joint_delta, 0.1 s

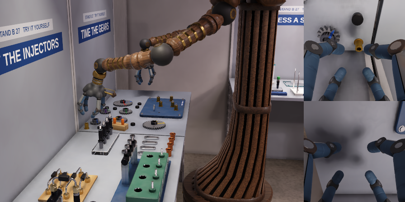R joints 67 68 -104 104 65 -82 -5, 615 -369 110, 0 0 -100, 70 71 0, 79, tips 0 -49 179, 50 0 179, 0 50 179, -50 0 179. L joints 51 68 -99 81 59 -64 -8, 812 348 97, 29 0 -96, -68 70 -21, 61, tips 0 40 178, 41 -1 179, 0 -40 179, -41 0 179. Torso joints 443. Base. Camera 163 2208 742, 15 -95 -29, -99 -15 0

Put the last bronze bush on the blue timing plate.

R500500500500500500500501t500500500i501500500m500500500r500500500 L504501501490497513490499t500500500i500500500m500500500r500500500 B500500500
